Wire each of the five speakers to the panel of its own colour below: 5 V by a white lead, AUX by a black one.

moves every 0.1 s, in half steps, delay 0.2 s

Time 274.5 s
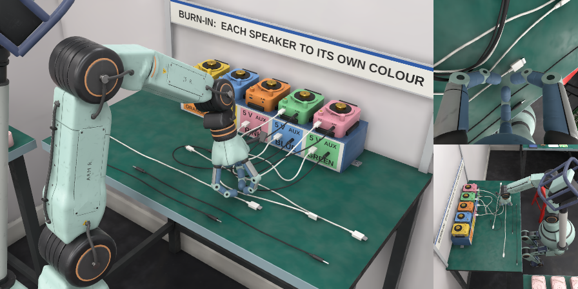C533 R515700508528593478484482403019t500483632i515509633m485509633e440601469

R511502495495492494500
R511504492495488489500
R515506490493486487500
R515506490493486490500
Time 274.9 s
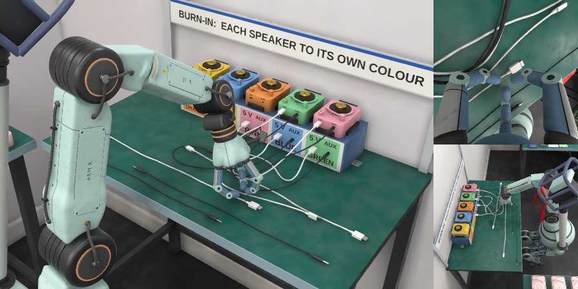C533 R517700507534591477489480403019t500483632i515509633m485509633e440601469

R516506491493486490500
R513510491495488489500
R510516493496490491500
R506520495497494495500
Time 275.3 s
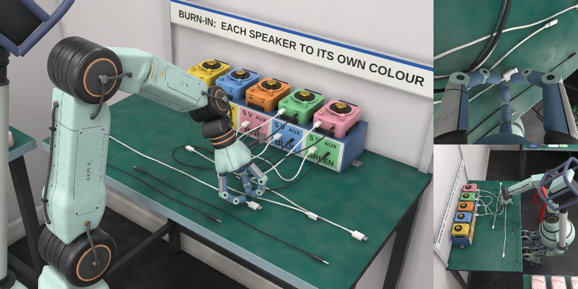C533 R520702505543587477497476403019t500483632i515509633m485509633e440601468

R502520499
hold
R500506500t500499501
hold
